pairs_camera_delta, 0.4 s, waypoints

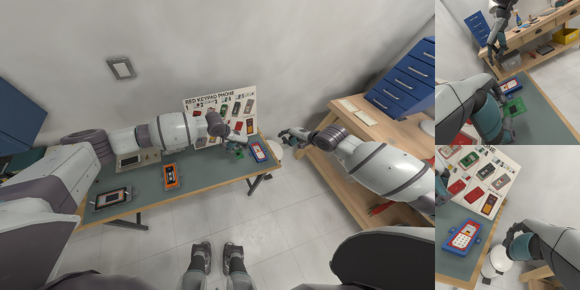R 389 7 794, 0 57 82, -15 -82 56, 0, tips 44 96 117, 40 136 149, 7 50 80. L 110 35 800, 3 63 77, -94 28 -20, 19, tips 24 -30 133, 25 -84 135, 9 -55 86. Base. Head 2 56. Camera 759, 0 -56 -83

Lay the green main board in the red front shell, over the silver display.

R: position x=+0 y=+0 z=+0 rotation rx=+0.0 ry=-0.1 rz=+0.1 grip=+1 thumb thumb_x=+0 thumb_y=+0 thumb_z=+0 index index_x=+0 index_y=+0 index_z=+0 middle middle_x=+0 middle_y=+0 middle_z=+0 | L: position x=+99 y=-13 z=+27 rotation rx=+0.4 ry=+0.1 rz=-0.2 grip=-2 thumb thumb_x=+0 thumb_y=-1 thumb_z=-1 index index_x=+0 index_y=+2 index_z=-1 middle middle_x=+0 middle_y=+0 middle_z=+0 | base forward=+0 left=+0 turn_left=+0.0 | head pan=-0.1 tilt=+0.0
